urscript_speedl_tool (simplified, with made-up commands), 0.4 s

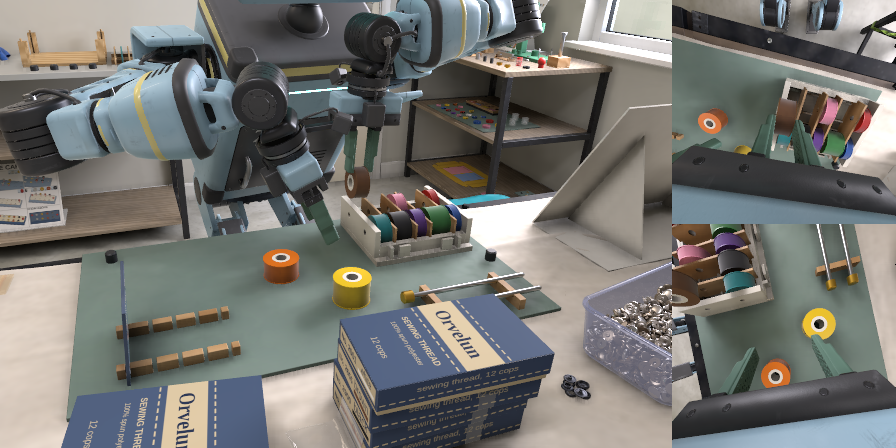R -15 348 722, 37 92 14, 35 0 -94, 74. L 47 314 884, -6 100 -2, 94 6 35, 25. Base. Camera 454, 1 44 90, 100 -2 0

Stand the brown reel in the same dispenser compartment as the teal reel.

right: speedl(in_tool([0.022, 0.107, 0.059, 0.01, -0.67, 0.00]), a=5)
right: rq_move(84)
left: speedl(in_tool([0.011, 0.023, 0.031, -0.13, 0.01, 0.00]), a=5)
left: rq_move(212)
set_base([0.000, 0.000, 0.000])
